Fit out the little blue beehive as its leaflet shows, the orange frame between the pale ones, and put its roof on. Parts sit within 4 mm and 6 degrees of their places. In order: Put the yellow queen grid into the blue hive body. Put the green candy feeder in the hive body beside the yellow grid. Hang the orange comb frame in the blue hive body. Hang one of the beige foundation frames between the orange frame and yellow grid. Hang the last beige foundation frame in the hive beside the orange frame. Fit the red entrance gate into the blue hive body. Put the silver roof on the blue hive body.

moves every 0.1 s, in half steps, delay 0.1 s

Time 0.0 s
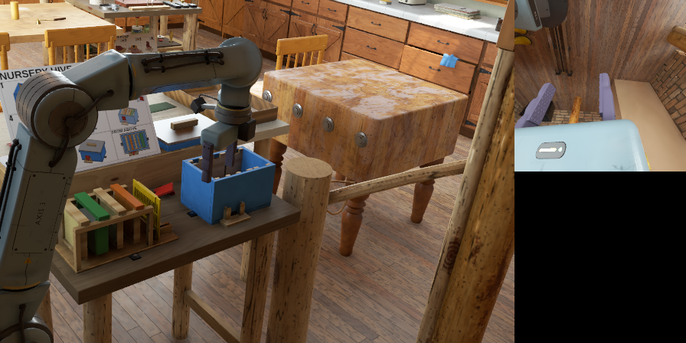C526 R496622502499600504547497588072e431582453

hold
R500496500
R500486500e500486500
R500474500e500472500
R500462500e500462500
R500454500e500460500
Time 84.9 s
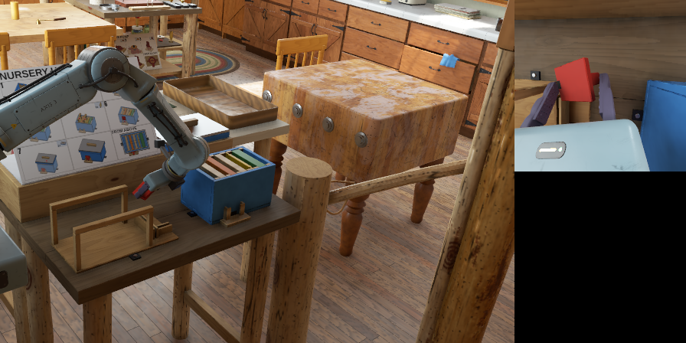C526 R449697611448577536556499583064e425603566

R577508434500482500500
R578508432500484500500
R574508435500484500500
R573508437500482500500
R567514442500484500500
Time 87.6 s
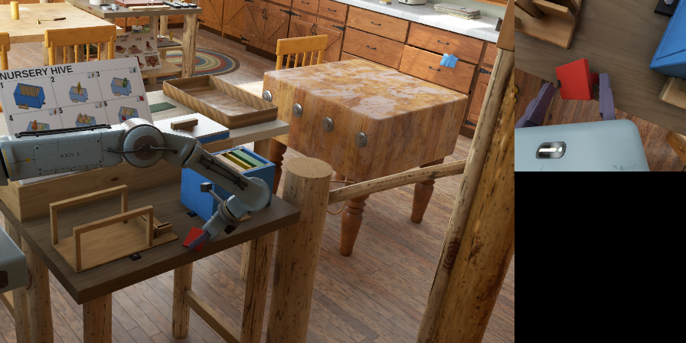C526 R483711583440577521533500594072e446635548

R528464489501498498490
R521468489502492497500
R507474492505482491500
R494480499508468484500
R483482501509456477500
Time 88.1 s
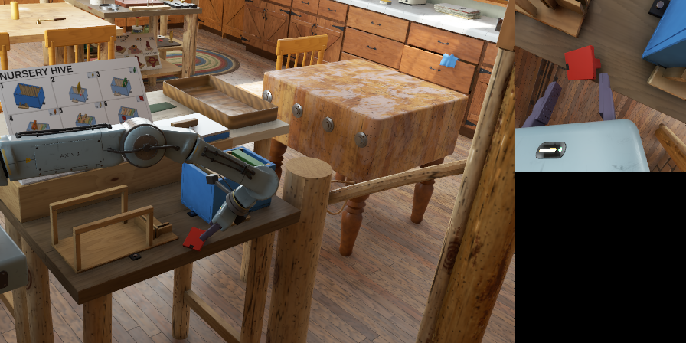C526 R488703581442580517523496597062e446633546

R477482503511440474500e466426538
R473480502510426471500e461422542
R473482502508420472500
R473486502504418474500
R473490502501420479500
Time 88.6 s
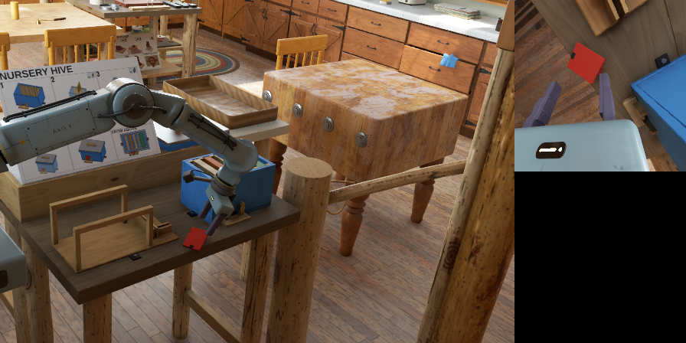C526 R481699581461592493458489590062e438614555

R475494503498426485500
R478498501495436490500
R480500502492444493500
R485500502493454496500
R490500501495466497500
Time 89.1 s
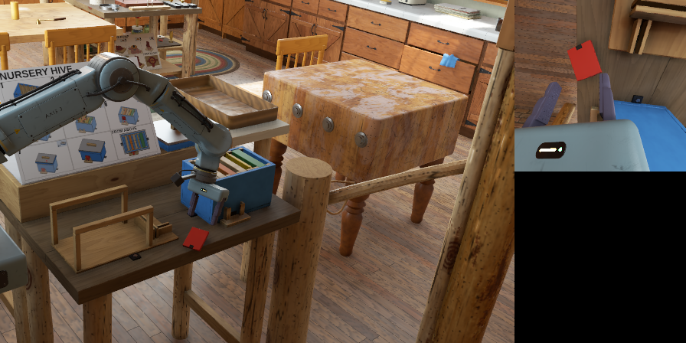C526 R475698582483594472412498547062e428602562

R495500501497478498500
R496500500498486499500
R497500501
hold
hold
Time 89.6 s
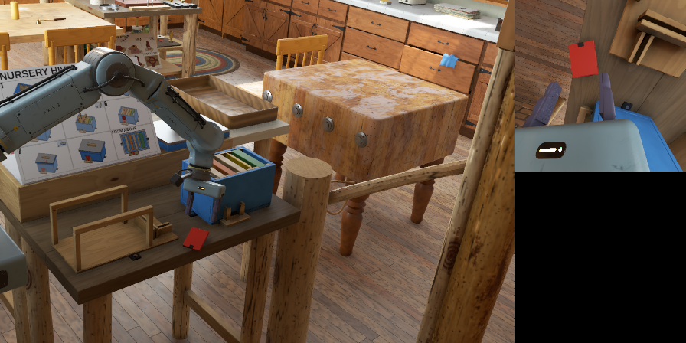C526 R473697582489594467405500533062e425600565

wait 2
R500512500
R503524499500502500500
R503534499498504499500
R502540497
R500542493
